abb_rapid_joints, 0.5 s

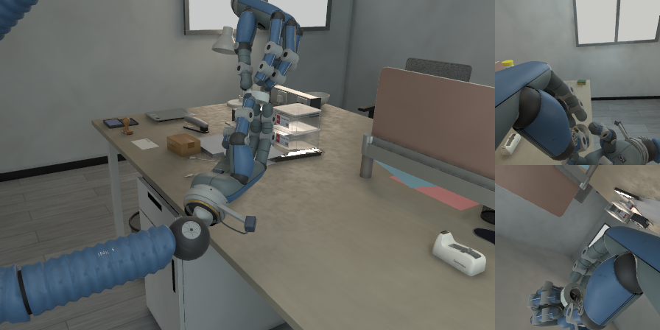R joints 53 -15 136 46 154 43 -117, 775 350 386, 7 40 91, 18 90 -41, 46, tips 26 39 198, 42 110 200, 11 111 200, -18 64 105. L joints 136 3 -42 69 -96 87 108, 772 371 449, -5 -52 -85, -87 44 -22, 24, tips 27 -50 198, 42 -99 200, 11 -100 200, -18 -65 106. Torso joints 179. Camera 968 -557 625, -21 91 -37, 97 23 2
T_ROB_R: MoveAbsJ [53.4,-14.9,136.4,46.3,154.0,42.9,-116.7], vmax, fine, tool0;
T_ROB_R: g_MoveTo 45.7;
T_ROB_R: Set_thumb [26.4,39.0,198.3];
T_ROB_R: Set_index [42.0,109.8,200.2];
T_ROB_R: Set_middle [11.1,111.2,199.9];
T_ROB_R: Set_ring [-18.4,64.3,105.2];
T_ROB_L: MoveAbsJ [135.7,2.6,-42.5,69.3,-95.9,87.5,108.4], vmax, fine, tool0;
T_ROB_L: g_MoveTo 24.0;
T_ROB_L: Set_thumb [26.8,-49.9,197.8];
T_ROB_L: Set_index [41.8,-99.5,199.8];
T_ROB_L: Set_middle [11.3,-100.1,199.6];
T_ROB_L: Set_ring [-18.3,-64.6,106.2];
Set_torso [178.9];

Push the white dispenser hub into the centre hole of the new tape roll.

T_ROB_R: MoveAbsJ [53.4,-15.0,136.4,46.3,154.0,43.0,-116.7], vmax, fine, tool0;
T_ROB_R: g_MoveTo 44.3;
T_ROB_R: Set_thumb [26.5,40.6,197.8];
T_ROB_R: Set_index [41.7,108.7,199.8];
T_ROB_R: Set_middle [11.1,111.7,199.4];
T_ROB_R: Set_ring [-18.4,64.3,105.3];
T_ROB_L: MoveAbsJ [137.8,-6.4,-48.8,75.7,-97.9,78.8,121.5], vmax, fine, tool0;
T_ROB_L: g_MoveTo 20.0;
T_ROB_L: Set_thumb [26.8,-51.9,197.8];
T_ROB_L: Set_index [41.8,-97.5,199.8];
T_ROB_L: Set_middle [11.3,-97.7,199.7];
T_ROB_L: Set_ring [-18.3,-64.5,107.2];
